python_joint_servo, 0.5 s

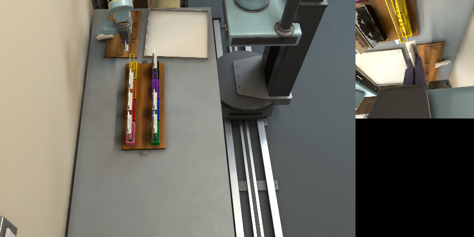R joints -32 50 0 66 -21 76 -82, 607 341 142, 0 0 -100, 100 4 0, 2. Torso joints 495. Base. Camera 434 1413 1281, -1 -53 -85, -100 2 0
arm.servo_j([-0.557, 0.871, 0.000, 1.143, -0.369, 1.325, -1.425])
arm.gripper.move(0.002)
torso.move(0.495)
base.move(0.000, 0.000, 0.000)

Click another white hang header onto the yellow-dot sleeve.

arm.servo_j([-0.640, 0.986, -0.010, 0.929, -0.406, 1.449, -1.363])
arm.gripper.move(0.000)
